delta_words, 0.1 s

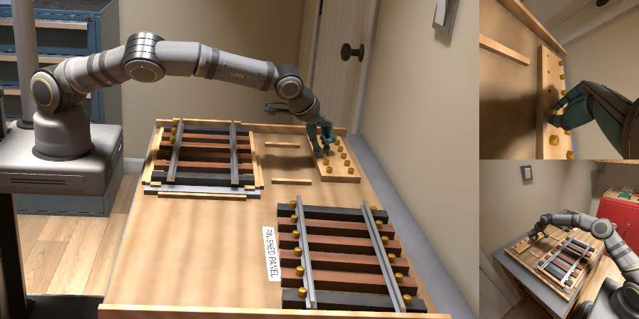R 235 530 1239, 22 95 -22, 71 0 70, 4, tips 13 27 105, 13 51 106, 6 36 62. Base. Camera 578, 2 41 91, 100 -6 0

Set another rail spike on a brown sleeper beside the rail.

R up 7 tipaway 0 close 4t501510497i502489496m500500497 B500500500
